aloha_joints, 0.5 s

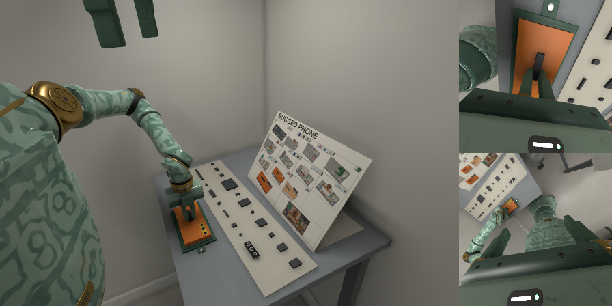R joints 148 -3 -95 63 -89 135 -159, 343 53 598, 0 0 -100, 0 -100 0, 110. L joints 32 77 -69 127 -148 77 146, 273 335 39, 1 -2 -100, 92 38 0, 13. Torso joints 377. Base. Camera 448 -245 603, -4 87 -50, 100 -1 -8
[0.565, 1.344, -1.203, 2.220, -2.583, 1.351, 2.543, 0.12, 2.583, -0.053, -1.650, 1.098, -1.557, 2.364, -2.777, 1.00, 0.377, 0.000, 0.000, 0.000]

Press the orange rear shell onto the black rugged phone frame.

[0.546, 1.322, -1.211, 2.180, -2.587, 1.315, 2.544, 0.07, 2.584, -0.062, -1.656, 1.082, -1.559, 2.371, -2.790, 1.00, 0.376, 0.000, 0.000, 0.000]
